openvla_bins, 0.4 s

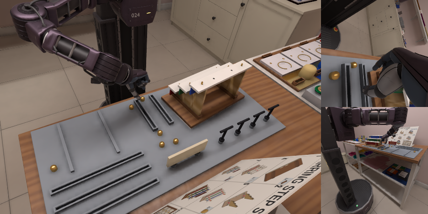R -69 -53 756, 32 70 64, 29 -72 64, 24, tips 13 14 105, 13 65 105, 5 37 63, -8 34 56, -18 33 50. Base. Camera 1399, 8 -69 -72

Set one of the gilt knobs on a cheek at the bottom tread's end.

99 152 147 121 99 91 76 128 128 128 128 128 128 128 128 128 128 128 128 128 128 128 128 128 128
